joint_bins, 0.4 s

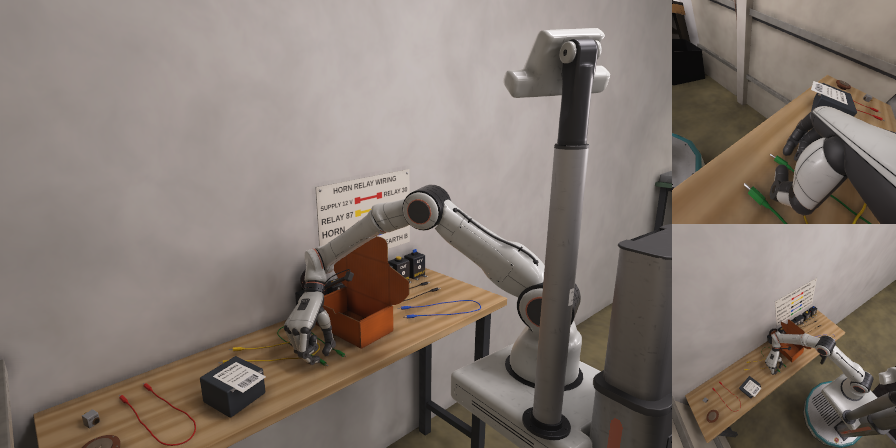R joints -25 51 75 13 88 -126, 513 361 11, -28 -12 -95, -38 92 0, 9, tips 24 45 154, 25 89 156, 9 62 105, -14 57 94, -31 56 85. Torso joints 480. Base. Camera -528 894 761, 83 -48 -28, -51 -86 -5

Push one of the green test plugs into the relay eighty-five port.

128 132 127 130 126 125 17 128 128 128 128 128 128 128 128 128 128 128 128 128 128 128 128 128 128 128
